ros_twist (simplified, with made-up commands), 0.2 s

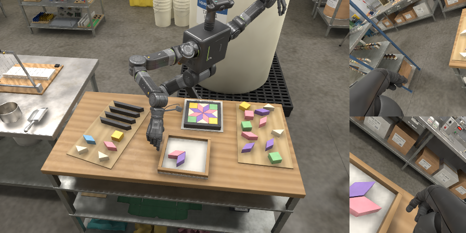R 373 -711 97, 1 0 -100, 63 -78 0, 28, tips 15 17 124, 15 77 125, 7 43 74, -10 40 66, -21 39 60. L 264 288 452, 0 0 -100, -100 0 0, 96, tips 15 12 123, 21 -106 124, 4 -106 125, -13 -107 122, -28 -104 102. Base. Camera 1071 -1229 1100, -54 48 -69, 67 74 -1

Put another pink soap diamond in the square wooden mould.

right_twist: {linear: {x: -0.189, y: -0.141, z: 0.001}, angular: {x: 0.00, y: 0.05, z: 0.00}}
right_gripper: {position: 0.028}
right_thumb: {thumb_x: 0.000, thumb_y: 0.000, thumb_z: 0.000}
right_index: {index_x: 0.000, index_y: 0.000, index_z: 0.000}
right_middle: {middle_x: 0.000, middle_y: 0.000, middle_z: 0.000}
right_ring: {ring_x: 0.000, ring_y: 0.000, ring_z: 0.000}
right_little: {little_x: 0.000, little_y: 0.000, little_z: 0.000}
left_twist: {linear: {x: -0.002, y: -0.001, z: 0.001}, angular: {x: 0.00, y: 0.00, z: 0.00}}
left_gripper: {position: 0.096}
left_thumb: {thumb_x: 0.000, thumb_y: 0.000, thumb_z: 0.000}
left_index: {index_x: 0.000, index_y: 0.000, index_z: 0.000}
left_middle: {middle_x: 0.000, middle_y: 0.000, middle_z: 0.000}
left_ring: {ring_x: 0.000, ring_y: 0.000, ring_z: 0.000}
left_little: {little_x: 0.000, little_y: 0.000, little_z: 0.000}
cmd_vel: {linear: {x: 0.000, y: 0.000}, angular: {z: 0.00}}
